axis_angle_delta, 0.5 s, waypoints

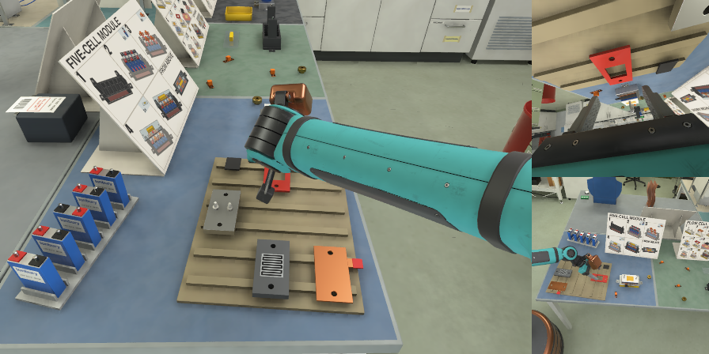R 305 -660 77, -14 -71 -69, 98 -20 0, 74. Base. Camera 424 -61 541, -12 -75 -65, -99 14 2

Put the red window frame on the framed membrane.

position: -0.1 -1.0 -4.5; rotation: 0.96 -0.11 0.26 0.1
